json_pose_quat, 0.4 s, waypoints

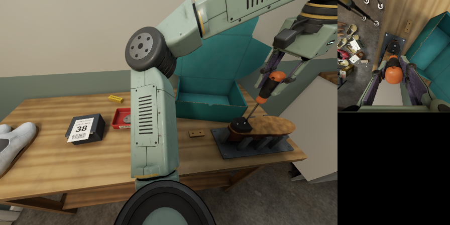R 508 -311 306, 3 -3 -100, 94 34 2, 31. Base. Head -4 46. Camera 236 -6 499, 69 -5 -72, -7 -100 0
{"arm": {"position": [0.508, -0.311, 0.306], "rotation": [0.019, 0.574, 0.819, -0.003], "gripper": 0.031}, "base": [0.000, 0.000, 0.000], "head": [-0.068, 0.804]}

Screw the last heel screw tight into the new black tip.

{"arm": {"position": [0.506, -0.308, 0.307], "rotation": [0.017, 0.153, 0.988, -0.013], "gripper": 0.022}, "head": [-0.071, 0.802]}
